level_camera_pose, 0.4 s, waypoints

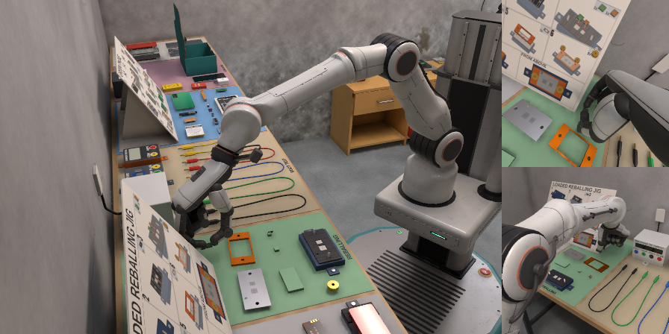R -122 681 766, 13 96 -26, -94 3 -35, 1, tips 24 50 155, 26 81 156, 9 64 89, -14 61 79, -31 59 72. Base. Camera 721, -2 53 85, 100 4 0
R469670441513596474406503465001t500500500i500500500m500500500r500500500l500500500 B500500500

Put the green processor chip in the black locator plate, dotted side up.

R510669442511596472403504475000t501504498i500497498r500500501l501500501
